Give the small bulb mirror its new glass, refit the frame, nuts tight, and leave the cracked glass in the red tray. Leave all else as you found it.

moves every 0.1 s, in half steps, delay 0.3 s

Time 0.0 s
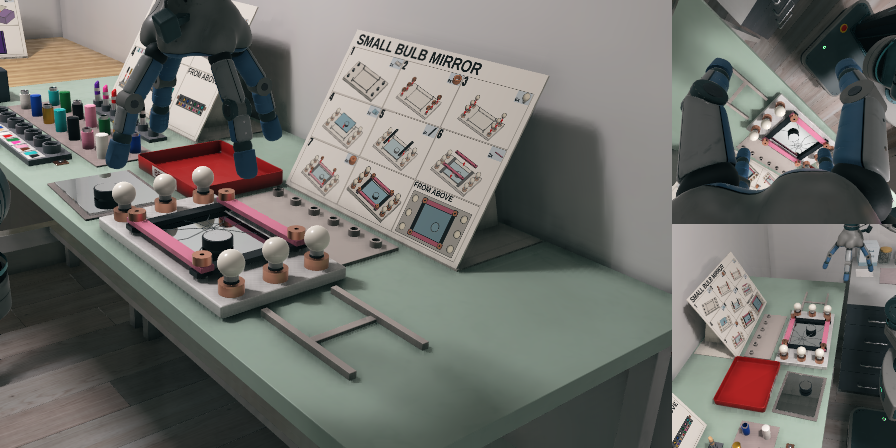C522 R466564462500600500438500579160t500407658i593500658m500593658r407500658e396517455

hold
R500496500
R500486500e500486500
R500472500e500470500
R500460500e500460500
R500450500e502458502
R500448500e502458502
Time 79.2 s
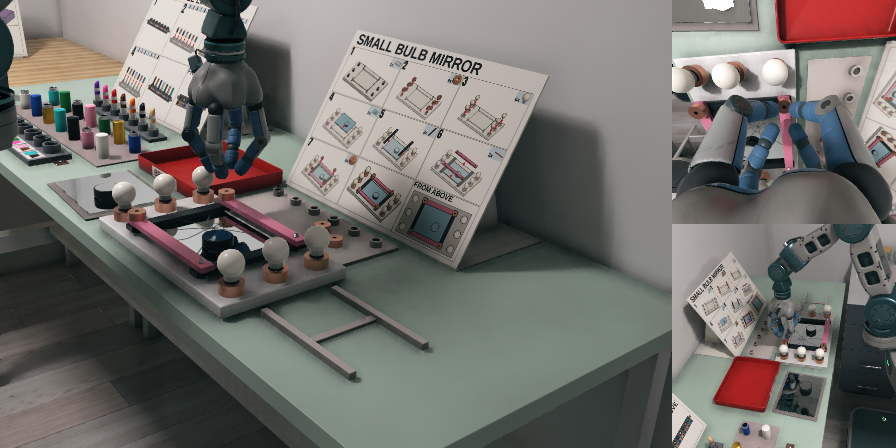C522 R461601552500600500593500463023t500479658i521500658m500521657r479500658e410491527

R500512500500614500500t500501499r502500499
R500512500500612500500t500502500
R500512500500612500500i499500500m500499500r501500500
R500512500500612500500
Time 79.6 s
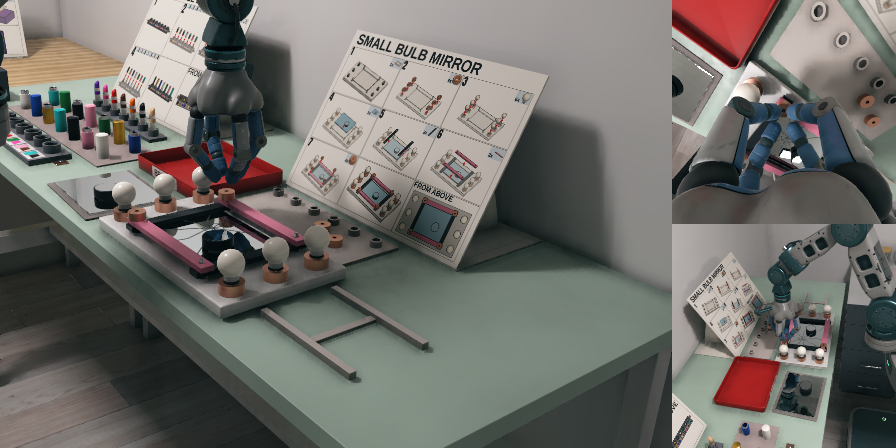C522 R462604552500600500534500406017t500482657i518500657m500518657r482500657e411493529

R500512500500614500500
R500514500500606500500
R498516500500566500500
R500514500500516498500
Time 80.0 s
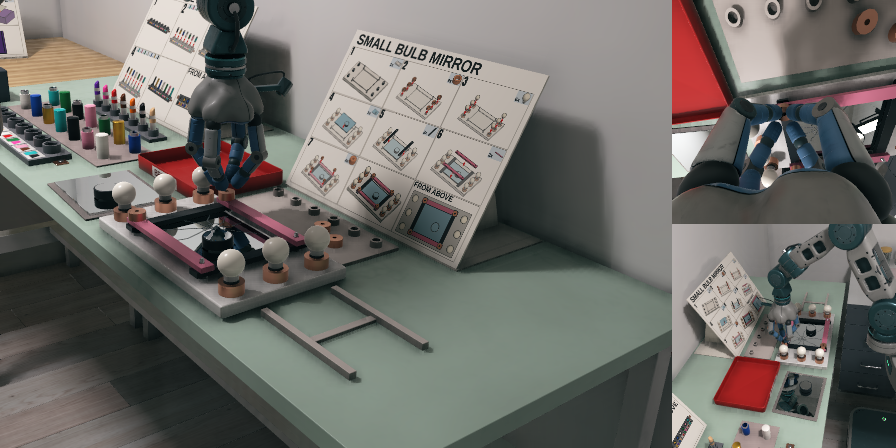C522 R462606552500600500452500412015t500483657i517500657m500517657r483500657e411495530

R500508500500454498500
R500506500500406500500
R500506500498384502500
R500506500500380500500
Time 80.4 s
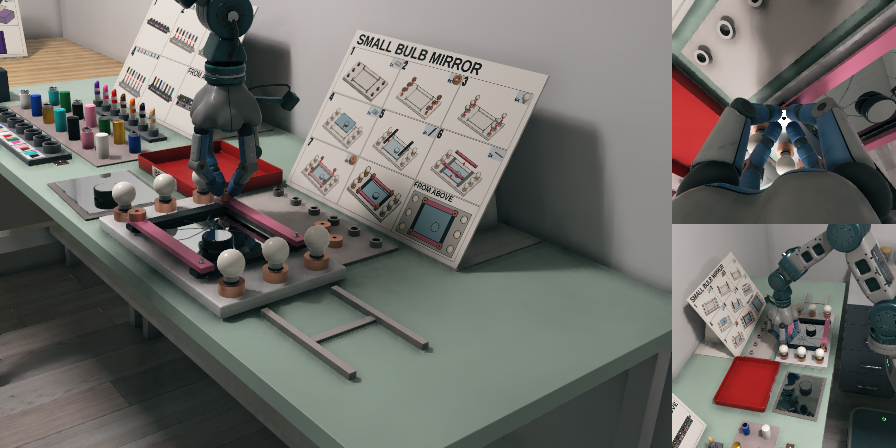C522 R462608552501600500439501421014t500484657i517500657m500517657r483500657e411495531

R500506500500380500500
R500506498500380500500
R500506500500380500500
R500506500500380500500e506500499
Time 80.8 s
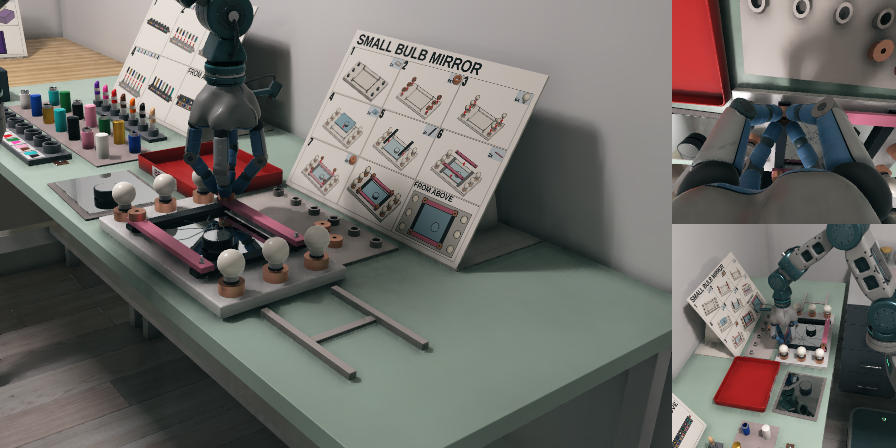C522 R462608552500600500520500402014t500484657i517500657m500517657r483500657e413494530

R500506498498380500500
R500506500498380500500
R502506500500380502500
R500506500500380502500
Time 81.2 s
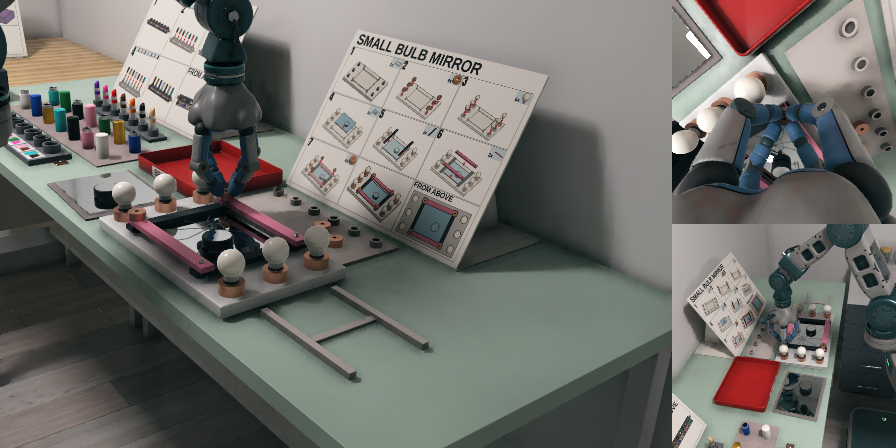C522 R461608552501600500588499452014t500484657i517500657m500517657r483500657e414494529

R500506500500380500500
R500506500500380500500
R500506500500380500500
R500506500500380500500
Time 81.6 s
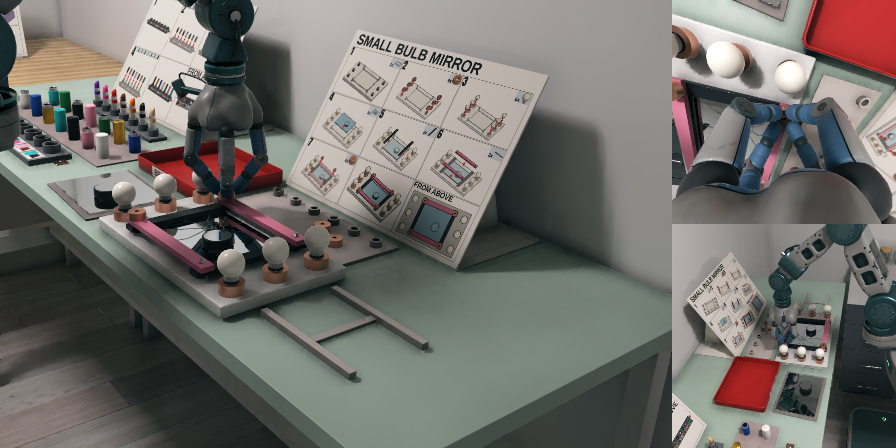C522 R461608552500600500593500537015t500484657i517500657m500517657r483500657e416493528

R500506500498380500500
R500506500498378500500
R500506500500378500500
R500506500500380500500
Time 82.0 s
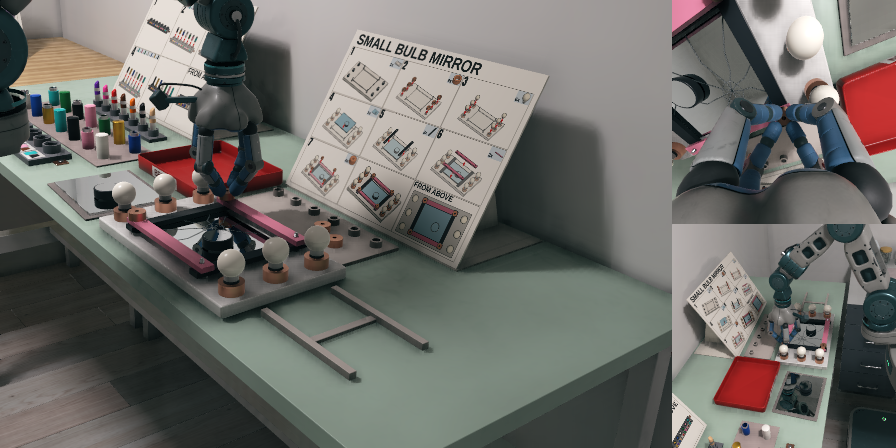C522 R462608552500600500531500595015t500484657i517500657m500517657r483500657e418492526

R500506500500380500500
R500506500500380500500
R500506500500380502500
R500506500500380500500
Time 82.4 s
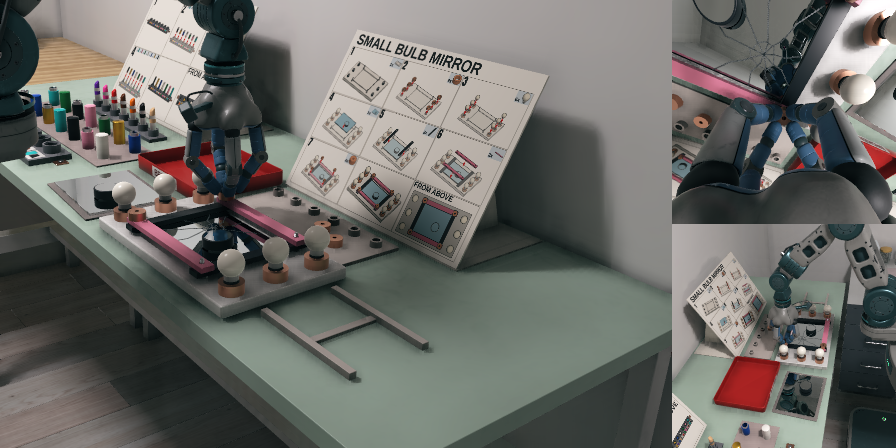C522 R462608552500600500447500585015t500484657i517500657m500517657r483500657e420491523

R500506500500380500500
R500506500500388500500e505502495
R500506500500428500500
R500506500500472500500
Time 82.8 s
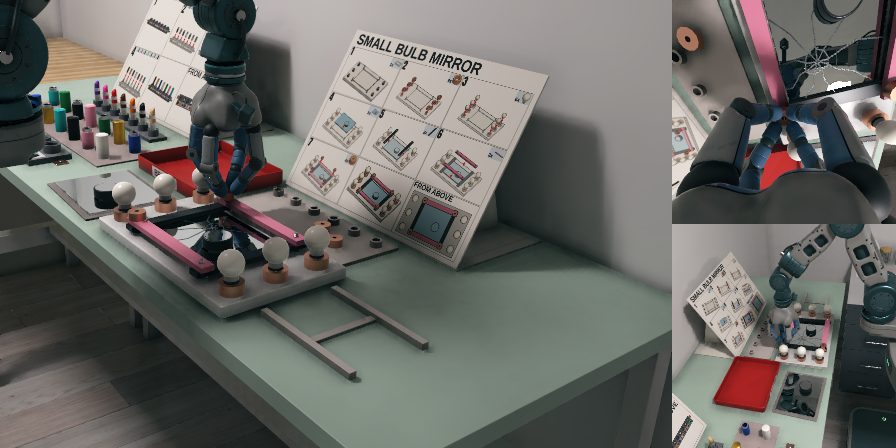C522 R462608552500600500401500514015t500484657i517500657m500517657r483500657e422491520

hold
hold
R500498500
R500492500500506500500
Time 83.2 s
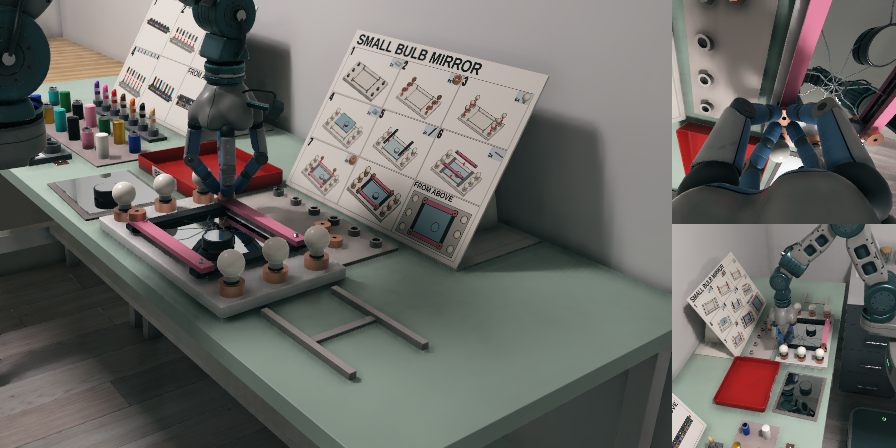C522 R462608552500600500402500482015t500484657i517500657m500517657r483500657e422491520

R500492500500546500500
R500496500500592500500t500499500
R500498500500614500500i501500500r499500500
R500500500500616500500m500501501
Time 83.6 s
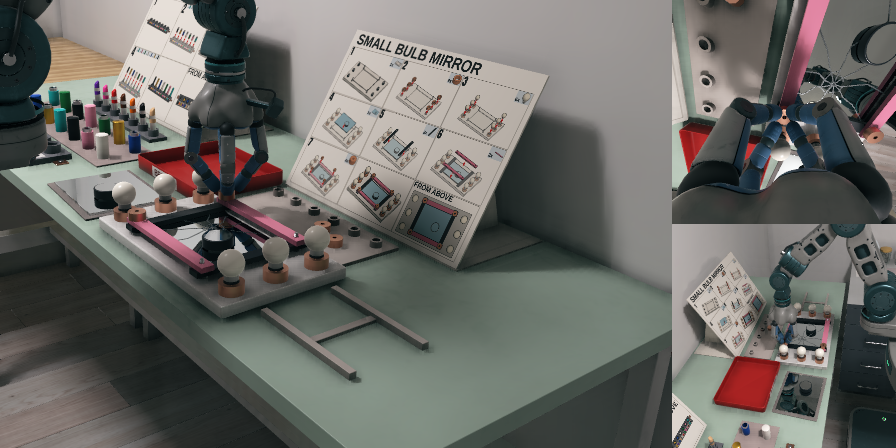C522 R462607552500600500400500496015t500484657i517500657m500517657r483500657e421491520

R500500500500616500500t500499501i501500501r499500501
R500500500500618500500
R500500500500618502500
R500500500500618502500
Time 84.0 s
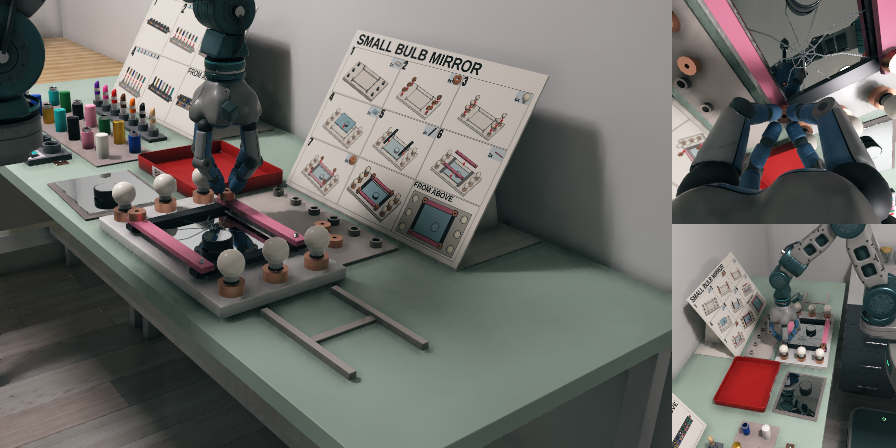C522 R462607552500600500432500573017t500482657i518500657m500518657r482500657e419491522

R500500500500618500500
R500500500500616500500
R500500500500616500500
R500500500500618500500
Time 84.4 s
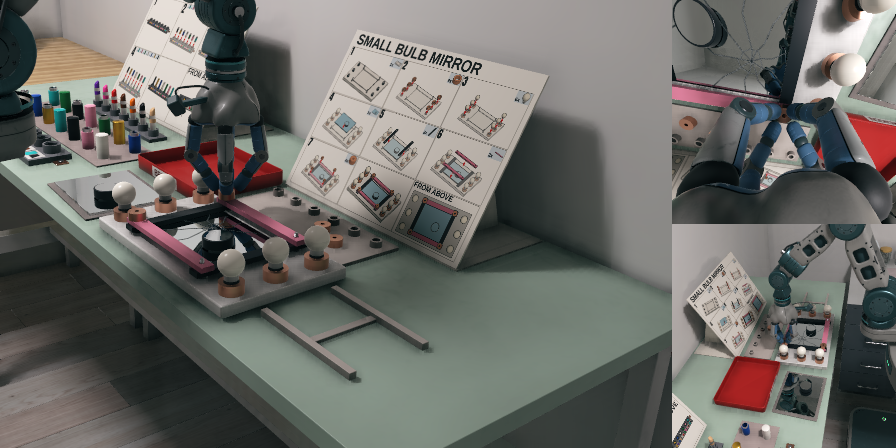C522 R462607552500600500513500599018t500482658i518500658m500518658r481500658e418491524

R500500500500618500500
R500500500500618500500
R500500498500616500500
R500500500500616500500
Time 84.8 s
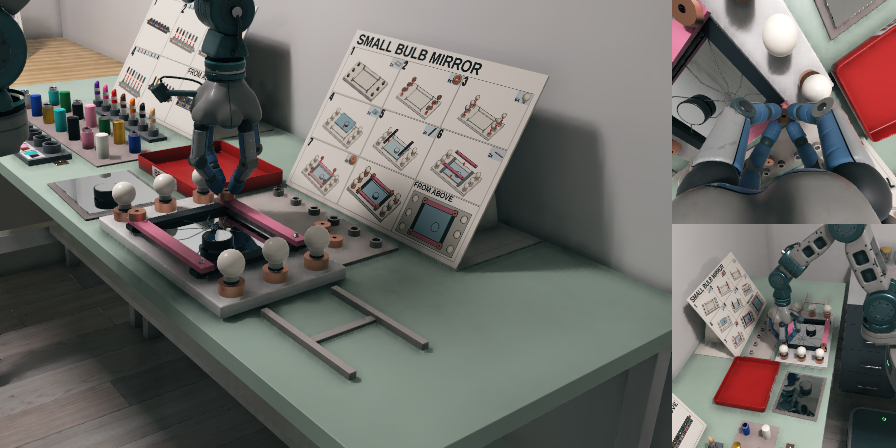C522 R462607552500600500584500554018t500482658i518500658m500518658r482500658e416492526

R500500500500618500500
R500500500500618500500
R500500500500616500500
R500500500500616500500
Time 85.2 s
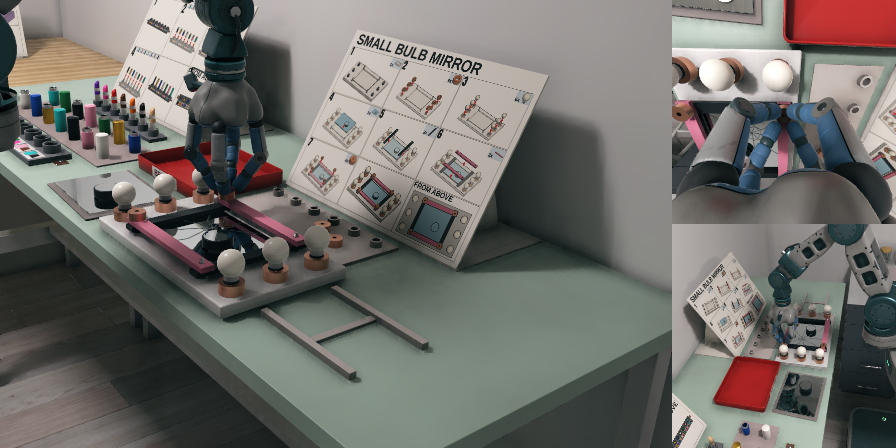C522 R462607552500600500595500470018t500482658i518500658m500518658r482500658e414493528

R500500500500618500500
R500500500500618500500
R500500500500618500500
R500500500500618500500
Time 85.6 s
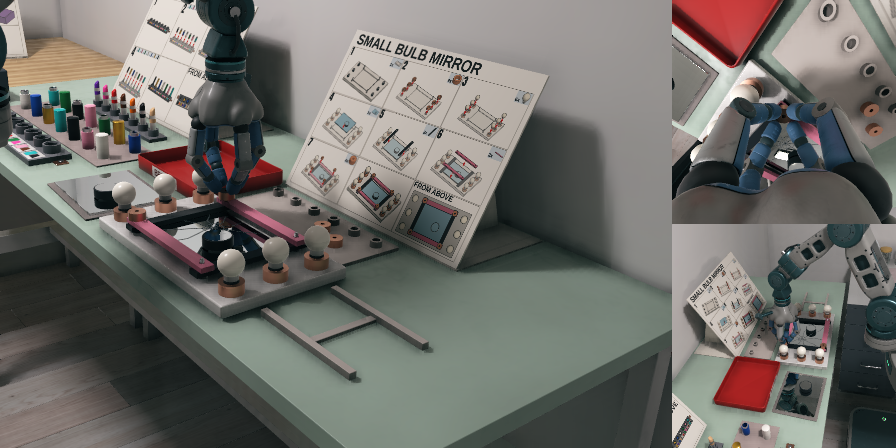C522 R462607552500600500538500408018t500482658i518500658m500518658r482500658e413494529

R500500500500616498500
R500502500500608500500
R500510500500570500500
R500516500500518500500
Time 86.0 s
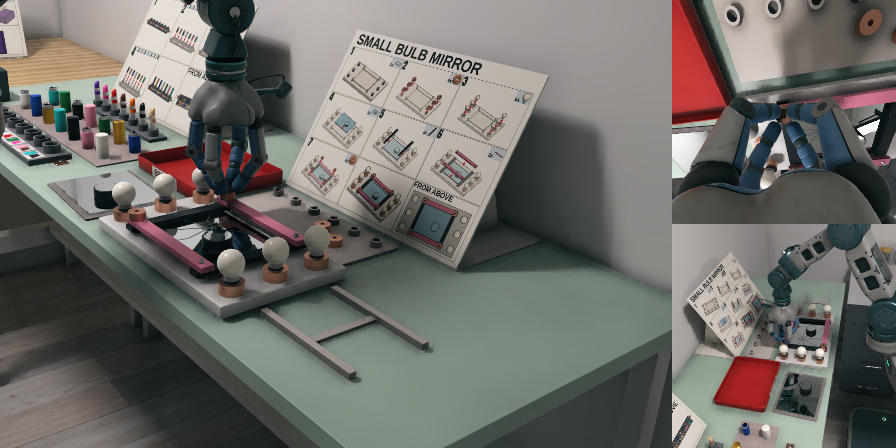C522 R462607552500600500454500411018t500482658i518500658m500518658r482500658e411495530

R500512500500454500500
R500508500500406500500e502504502
R500508500500384500500
R498508500500380500500
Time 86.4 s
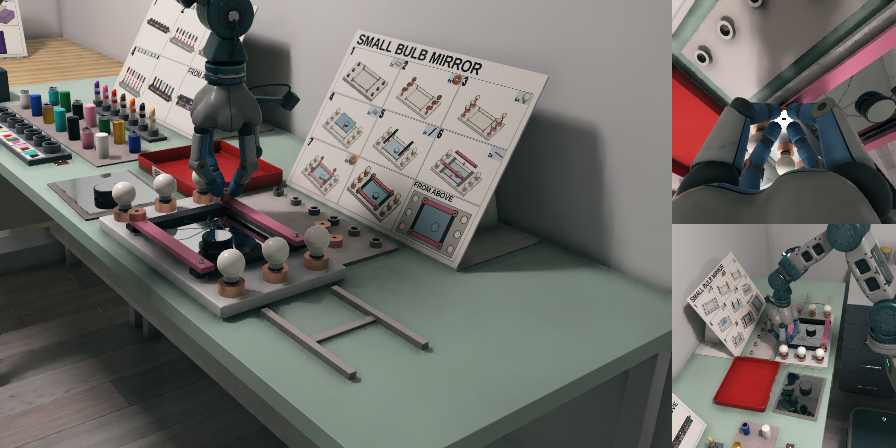C522 R462608552500600500439500421018t500482658i518500658m500518658r482500658e412495531

R500508500500380500500
R500508500500380500500
R500508500500380500500i501500500
R500508498498380500500
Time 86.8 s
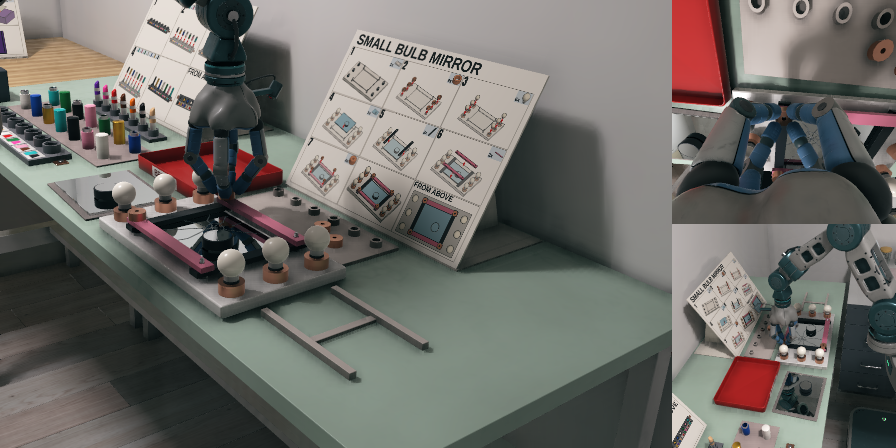C522 R462608552500600500520500402018t500482658i518500658m500518658r481500658e412495530

R500508500498380500500t500500499
R500508500500380502500t500500499r500500499
R500508500500380502500
R500508500500378500500
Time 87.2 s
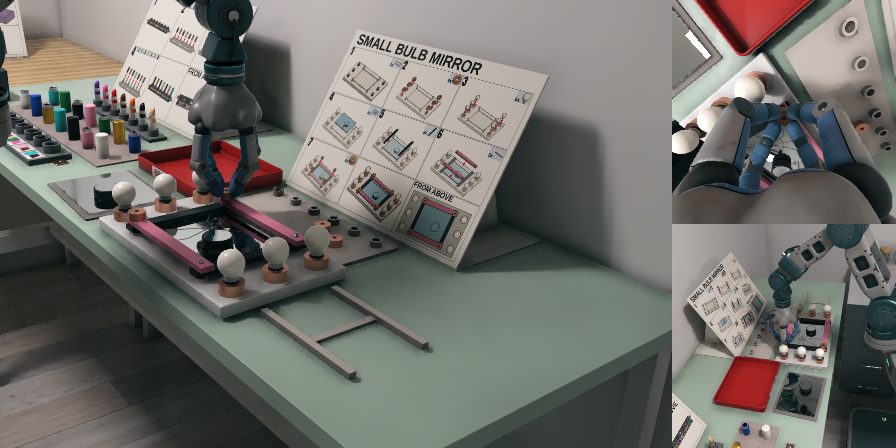C522 R462608552501600500588499452018t500482658i519500657m500518658r481500658e414494529

R500506500500378500500
R500506498500380502500i498500499m500498499
R500506500500380502500
R500506500500380500500
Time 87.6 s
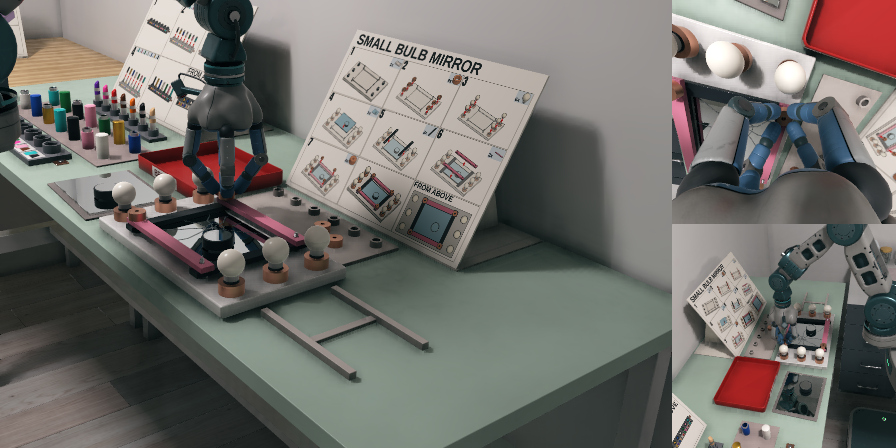C522 R462608552501600500593499537018t500481657i519500657m500518658r481500657e416493527

R500506498500380500500m500499500
R500506498498380500500
R500506500498380500500
R500506500500380500500
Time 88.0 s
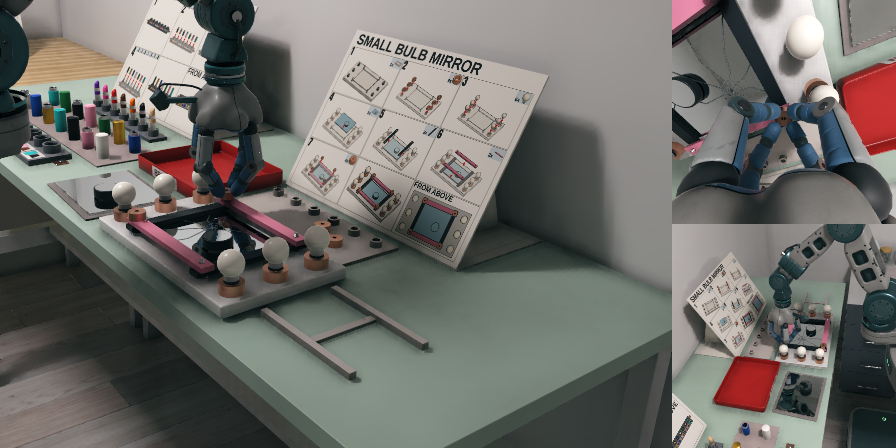C522 R462608552500600501531499595018t500481657i519500657m500518657r481500657e418492525

R500506498500380500500e509500495
R502506500500380500500
R500506500500380500500
R502506500500380500500
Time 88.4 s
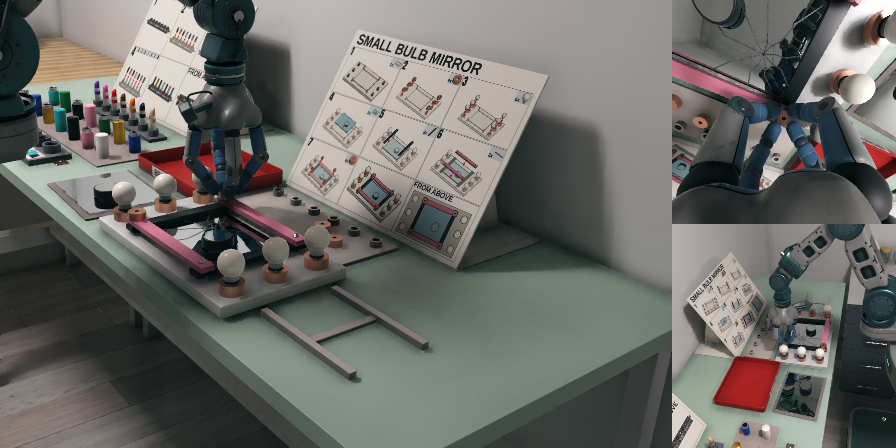C522 R461608552500600500447500585018t500481657i519500657m500518657r481500657e420492523

R502506500500380500500
R500506500500388500500
R500506500500428500500
R500506500500472500500
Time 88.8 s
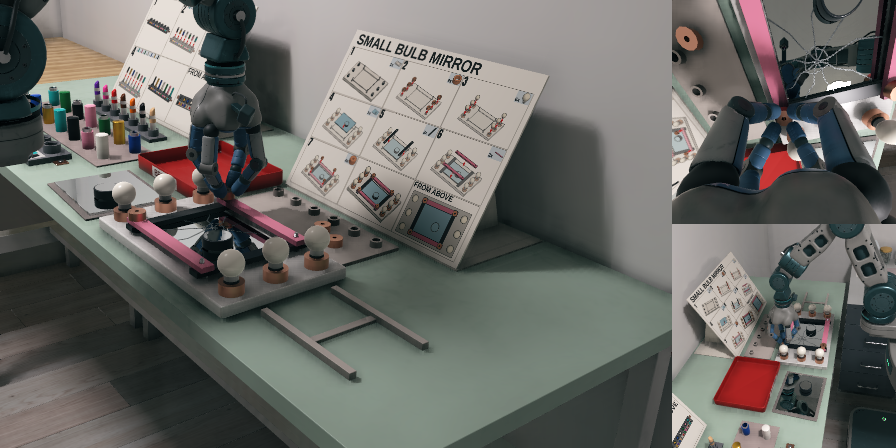C522 R461608552500600500401500514018t500481657i519500657m500518657r481500657e422491521

hold
R500506500500498500500
R500504500
R500496500
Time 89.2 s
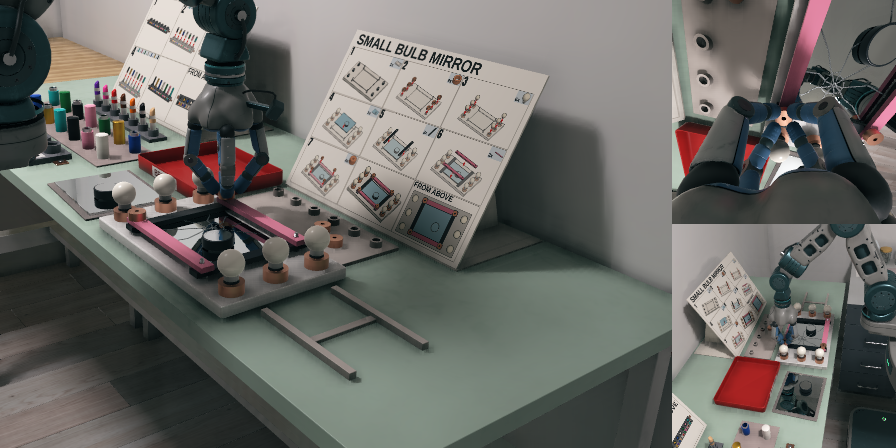C522 R461608552500600500402500482018t500481657i519500657m500518657r481500657e423491520

R500490500500506500500
R502490500500546500500
R500494500500592500500
R500498500500614500500
R500500500500470500500
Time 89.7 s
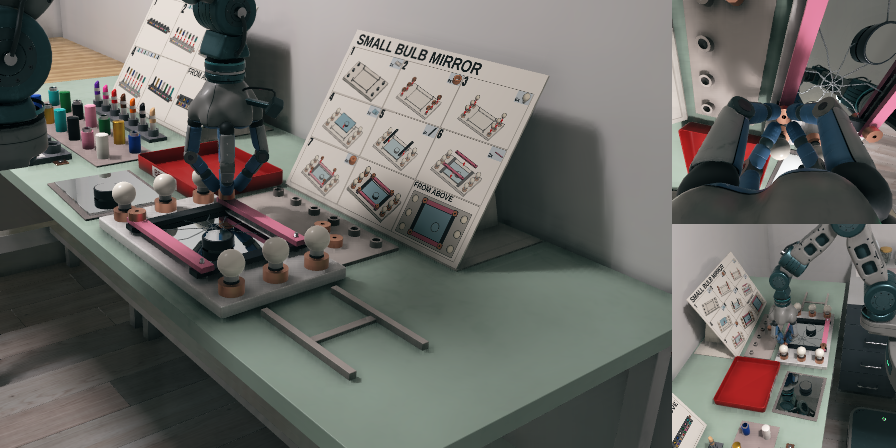C522 R462607552500600500400500496017t500481657i517500657m500517657r481500657e422491519

hold
R502500498500462500500
R500500500
hold
